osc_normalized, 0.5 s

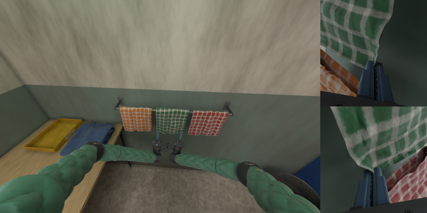R 844 -76 66, 79 -20 58, -60 -3 80, 2. L 838 125 51, 80 4 60, 60 4 -80, 2. Base. Head 8 35. Camera 153 13 822, 81 11 -58, 14 -99 0

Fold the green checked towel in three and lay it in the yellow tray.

[-0.342, -0.028, 0.058, -0.018, 0.130, 0.012, 1.00, -0.337, -0.011, 0.088, -0.019, 0.127, 0.002, 1.00, 0.000, 0.000, 0.000, 0.000, 0.000]
